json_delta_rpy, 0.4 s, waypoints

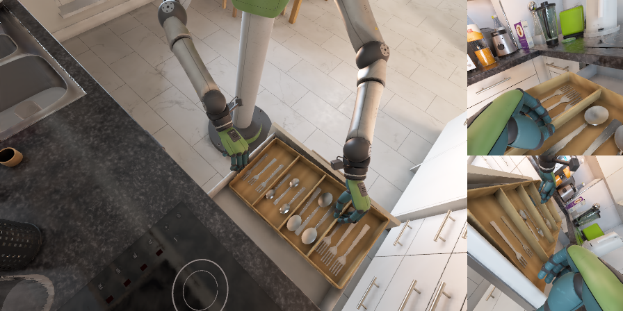R 696 133 95, 34 9 -93, 40 89 23, 57, tips 15 -12 123, 21 59 125, 4 60 125, -12 60 122, -28 62 109. L 764 503 97, 44 -14 -89, -68 -70 -23, 0, tips 19 -43 123, 20 -58 123, 5 -53 125, -12 -53 121, -28 -56 109. Camera 1019 185 801, -44 -9 -90, -32 95 6

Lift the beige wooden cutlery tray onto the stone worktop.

{"right": {"position": {"x": -0.1, "y": -0.2, "z": 0.2}, "thumb": {"thumb_x": -0.2, "thumb_y": 0.3, "thumb_z": 0.2}, "index": {"index_x": 0.1, "index_y": -0.4, "index_z": -0.1}, "middle": {"middle_x": 0.0, "middle_y": 0.1, "middle_z": 0.0}, "ring": {"ring_x": -0.3, "ring_y": -0.8, "ring_z": -0.7}, "little": {"little_x": 0.0, "little_y": 0.5, "little_z": 0.2}}, "left": {"position": {"x": -5.6, "y": -1.1, "z": -26.9}, "rotation": {"roll": -0.1, "pitch": 0.1, "yaw": 0.4}, "thumb": {"thumb_x": -2.0, "thumb_y": -28.9, "thumb_z": -16.0}, "index": {"index_x": 0.6, "index_y": 13.3, "index_z": -5.5}, "middle": {"middle_x": 0.0, "middle_y": 14.0, "middle_z": -8.0}, "ring": {"ring_x": 0.0, "ring_y": 0.1, "ring_z": 0.0}, "little": {"little_x": 0.1, "little_y": 0.0, "little_z": 0.0}}}
